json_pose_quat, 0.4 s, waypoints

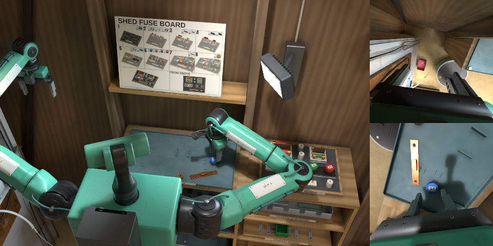R 505 -245 66, 0 0 -100, 82 58 -1, 47. L 499 478 342, 0 0 -100, 0 -100 0, 110. Base. Camera -673 -312 1387, 71 12 -69, 15 -99 -2
{"right": {"position": [0.505, -0.245, 0.066], "rotation": [0.001, -0.459, -0.888, 0.003], "gripper": 0.047}, "left": {"position": [0.499, 0.478, 0.342], "rotation": [0.001, 1.000, 0.000, -0.001], "gripper": 0.110}, "base": [0.000, 0.000, 0.000]}

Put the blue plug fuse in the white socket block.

{"right": {"position": [0.505, -0.238, 0.044]}, "left": {"rotation": [0.000, 1.000, 0.000, -0.001]}}
